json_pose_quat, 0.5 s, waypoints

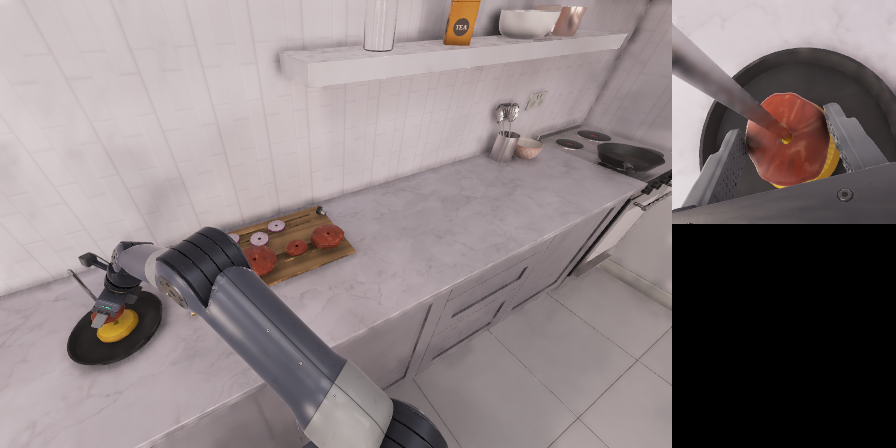R 646 444 86, 22 60 -77, 94 -35 -1, 64. Base. Camera 18 116 701, 69 -36 -63, -46 -89 0
{"arm": {"position": [0.646, 0.444, 0.086], "rotation": [0.198, -0.773, -0.535, -0.278], "gripper": 0.064}, "base": [0.000, 0.000, 0.000]}

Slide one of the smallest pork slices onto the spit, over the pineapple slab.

{"arm": {"position": [0.645, 0.443, 0.048], "rotation": [0.196, -0.774, -0.536, -0.274], "gripper": 0.085}}
